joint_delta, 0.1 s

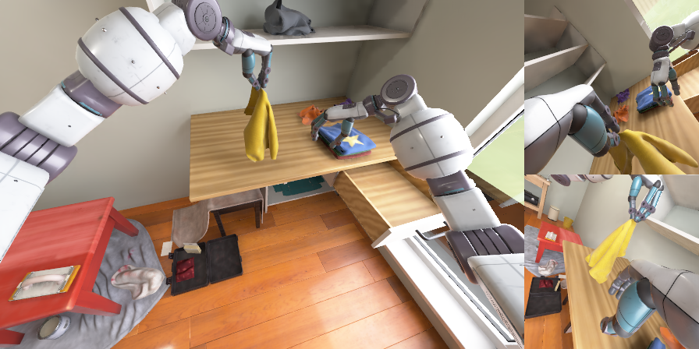R joints 74 39 -21 90 84 -83 -39, 797 -244 956, 8 19 -98, 41 89 21, 52, tips 21 22 154, 30 94 155, 6 94 155. L joints 109 34 -59 95 72 -60 0, 855 2 1146, 31 -15 -94, -54 78 -31, 0, tips 23 -40 152, 31 -59 154, 7 -57 152. Torso joints 399. Base. Head 0 46. Camera 228 -1 1351, 69 0 -72, 0 -100 0

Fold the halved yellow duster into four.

R506490489496490501499501t500500500i500500500m500500500 L489507501502500508492500t502473490i497517491m499505498 B500500500 E500500
